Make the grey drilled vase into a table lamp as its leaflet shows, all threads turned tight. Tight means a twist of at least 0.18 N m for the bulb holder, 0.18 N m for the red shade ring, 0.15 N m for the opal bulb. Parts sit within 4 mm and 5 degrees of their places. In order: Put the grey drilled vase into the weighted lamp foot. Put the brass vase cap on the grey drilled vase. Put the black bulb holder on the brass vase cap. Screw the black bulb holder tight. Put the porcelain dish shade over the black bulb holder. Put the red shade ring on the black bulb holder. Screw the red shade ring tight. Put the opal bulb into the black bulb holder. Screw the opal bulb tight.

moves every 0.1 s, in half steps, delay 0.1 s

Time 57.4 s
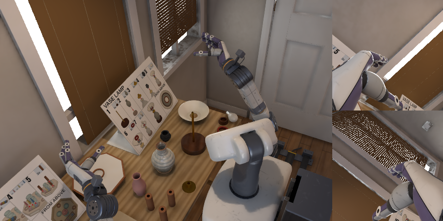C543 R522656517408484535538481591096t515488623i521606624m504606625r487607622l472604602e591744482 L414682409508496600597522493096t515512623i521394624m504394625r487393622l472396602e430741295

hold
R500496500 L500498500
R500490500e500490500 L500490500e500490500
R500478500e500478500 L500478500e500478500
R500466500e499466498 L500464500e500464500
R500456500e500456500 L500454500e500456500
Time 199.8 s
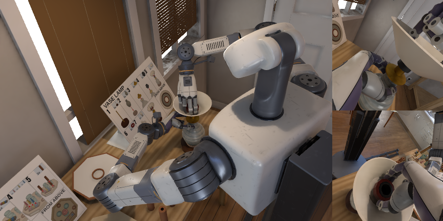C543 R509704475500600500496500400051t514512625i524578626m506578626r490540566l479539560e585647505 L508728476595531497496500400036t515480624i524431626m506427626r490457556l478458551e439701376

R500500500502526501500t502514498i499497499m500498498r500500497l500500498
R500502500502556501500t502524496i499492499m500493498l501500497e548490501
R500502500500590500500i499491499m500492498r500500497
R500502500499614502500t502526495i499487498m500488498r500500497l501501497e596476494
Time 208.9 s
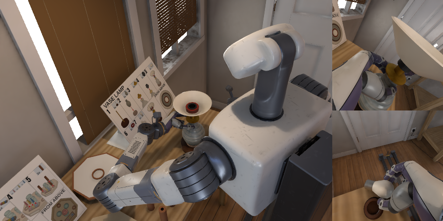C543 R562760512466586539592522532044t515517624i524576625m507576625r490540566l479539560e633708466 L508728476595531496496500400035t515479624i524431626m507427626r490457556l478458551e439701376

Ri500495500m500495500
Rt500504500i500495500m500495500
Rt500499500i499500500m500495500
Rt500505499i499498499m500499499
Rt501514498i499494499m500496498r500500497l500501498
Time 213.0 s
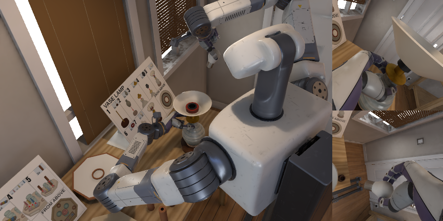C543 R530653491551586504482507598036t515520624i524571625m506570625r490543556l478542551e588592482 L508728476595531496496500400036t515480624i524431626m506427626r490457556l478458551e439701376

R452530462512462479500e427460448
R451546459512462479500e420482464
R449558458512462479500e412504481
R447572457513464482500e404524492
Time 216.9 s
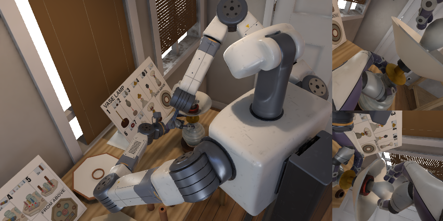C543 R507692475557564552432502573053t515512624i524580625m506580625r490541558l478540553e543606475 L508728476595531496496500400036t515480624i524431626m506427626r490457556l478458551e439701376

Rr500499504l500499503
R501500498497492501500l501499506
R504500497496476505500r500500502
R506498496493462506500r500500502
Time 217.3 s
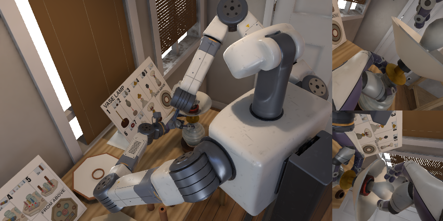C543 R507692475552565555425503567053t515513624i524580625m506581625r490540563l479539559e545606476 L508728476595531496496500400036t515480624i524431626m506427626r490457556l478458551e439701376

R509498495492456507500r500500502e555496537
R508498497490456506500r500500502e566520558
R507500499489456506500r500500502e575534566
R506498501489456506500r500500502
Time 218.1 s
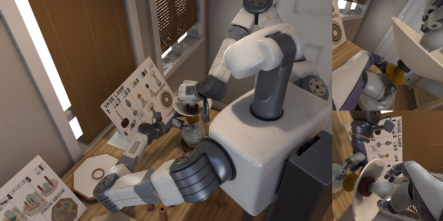C543 R508692474514575565402503518053t515513624i524580625m506581625r490540566l479539559e572609492 L508728476595531496496500400035t515480624i524431626m506427626r490457556l478458551e439701376

R508498502488458503500
R505500503488458501500
R505500503487456499500 Lt504475493m499513496
R505498503487456499500
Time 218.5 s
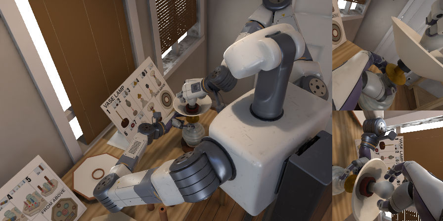C543 R509692475496580560401502490053t515513624i524580625m506581625r490540566l479539559e590612496 L508728476595531496496500400036t515480624i524431626m506427626r490457556l478458551e439701376

R505498503487456499500e595522505
R505500504487456499500e586534505
R505500504488456497500e579540506
R505500504489456495500e565536502
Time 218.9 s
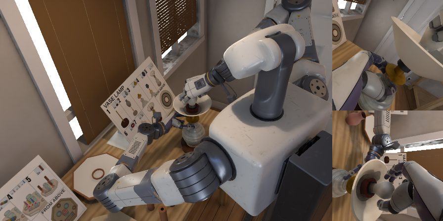C543 R509692475480585549409502459053t515513624i524580625m506581625r490540566l479539559e607617497 L508728476595531496496500400035t515479624i524431626m506427626r490457556l478458551e439701376

R505498504489456495500e552528498
R502498505489456495500e538522498
R501498507489456495500e527520499
R501500507490456493500
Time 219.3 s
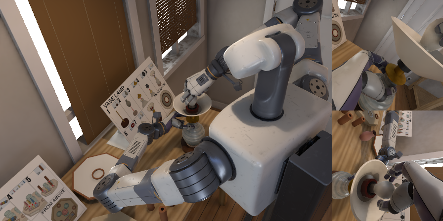C543 R510692475471589536424502435053t515513624i524580625m506581625r490540566l479539559e615621497 L508728476595531496496500400035t515479624i524431626m506427626r490457556l478458551e439701376

R500500504493456492500
R501498503493456492500
R501500503493454492500
R500500504491454491500
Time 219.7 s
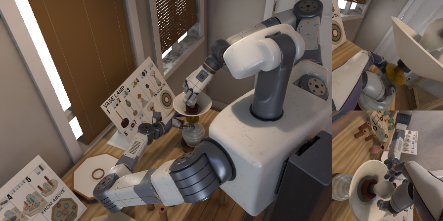C543 R510692476467592523446502416053t515513624i524580625m506581625r490540566l479539559e615628499 L508728476595531496496500400035t515479624i524431626m506427626r490457556l478458551e439701376

R500500504494454490500
R499498502494456490500
R499498502496456489500e459510512
R498500504496456489500
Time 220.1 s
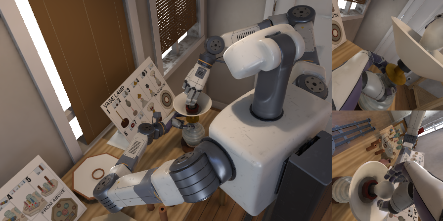C543 R510691476468594511469501405053t515513624i524580625m506581625r490540566l479539559e609633501 L508728476595531496496500400035t515479624i524431626m506427626r490457556l478458551e439701376

R498500504497456488500
R496500503497456488500
R496500503499456488500e444498507
R496500503501456489500
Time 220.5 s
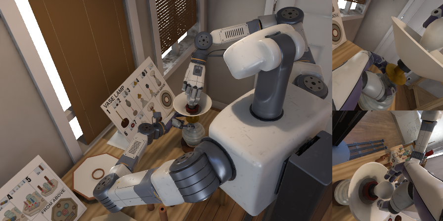C543 R509692476473596501497500400053t515513624i524580625m506581625r490540566l479539559e599634503 L508728476595531496496500400035t515479624i524431626m506427626r490457556l478458551e439701376

R498500504501456489500
R499500502501456487500
R497500501501456487500e439494498
R497500501503456488500
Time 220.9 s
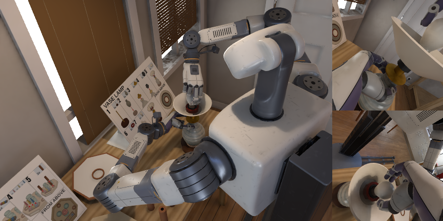C543 R509691476482598494529500404053t515513624i524580625m506581625r490540566l479539559e588634503 L508728476595531496496500400035t515479624i524431626m506427626r490457556l478458551e439701376

R497500501505456489500
R497500501505456489500
R497500501505458489500e445490490
R497500501505458489500
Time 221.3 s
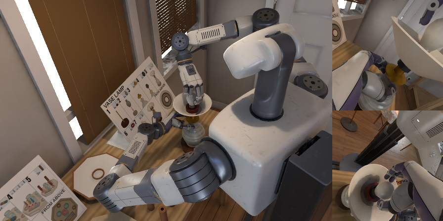C543 R509691476490599493555500416053t515513624i524580625m506581625r490540566l479539559e577633502 L508728476595531496496500400035t515479624i524431626m506427626r490457556l478458551e439701376

R497500501507456490500e446478483
R498500499509456491500
R498500499508456493500
R498500499508456493500e457488484
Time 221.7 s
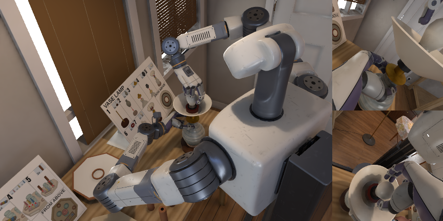C543 R509691476497600496576500435053t515513624i524580625m506581625r490540566l479539559e568630499 L508728476595531496496500400035t515479624i524431626m506427626r490457556l478458551e439701376

R498500499508456493500
R498500499509456495500
R498500499505456498500
R500500500503466499500
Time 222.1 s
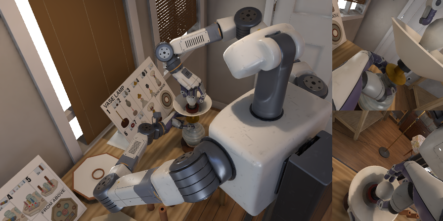C543 R509691476500600500590500456053t515513624i524580625m506581625r490540566l479539559e562628497 L508728476595531496496500400035t515479624i524430626m506427626r490457556l478458551e439701376

R500500500501480498500
hold
R500500500
hold
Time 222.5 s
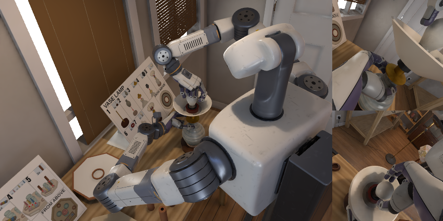C543 R509691476501600500594499465052t515513624i524580625m506581625r490540566l479539559e561628496 L508728476595531496496500400035t515479624i524431626m506427626r490457556l478458551e439701376

R500500500500502500500t500506500i500494500m500494500
R500500500500506500500t500512500i500488500m500488500
R500500500500512500500t500508500i500492500m500491500e504496500
R502500501500518500500t501505499i500499499m500499499r500500499
R502500501500526500500t502514497i499498499m500498498r500500497l500500498
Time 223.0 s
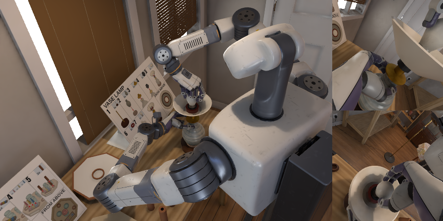C543 R509691476501600500591499459040t514518625i524572625m506573626r490540566l479539559e561628496 L508728476595531496496500400035t515479624i524430626m506427626r490457556l478458551e439701376

R502502501500558500500t503523494i499493498m500493497e528502511
R503502499500594500500i499492498r500500497l501500497
R503502499500622500500t503524494i499488498m500489497r500500497e575502524
R503502499497628501500r500500497l501501497e593500524
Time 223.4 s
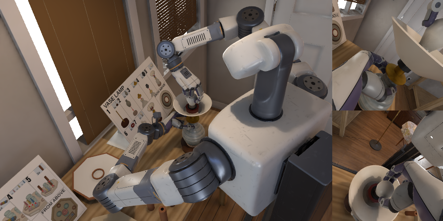C543 R509692476501600501551500414036t514521624i524572625m506572624r490540561l479539556e569629499 L508728476595531496496500400036t515480624i524431626m506427626r490457556l478458551e439701376

R503502499497628501500i499489498r500500497
R501504498499628502500r500500497l500500498e613492513
R500504500500628500500t504524494l500500498
R500504500500628500500r500501498l500500498
